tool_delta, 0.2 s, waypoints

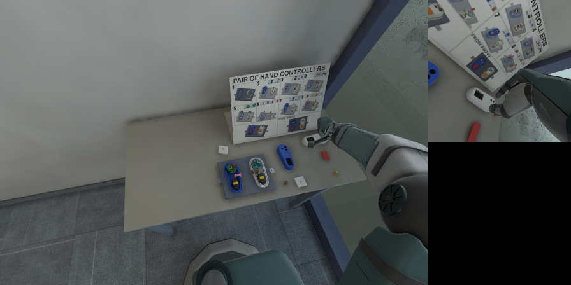R 442 662 411, 31 95 3, 6 -6 100, 9, tips 15 30 125, 16 64 125, 6 44 74. Base. Head 77 60. Camera 764, 0 87 50, 100 0 0

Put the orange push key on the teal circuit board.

R418533547501499506499t500500500i500500500m500500500 B500500500 E497500
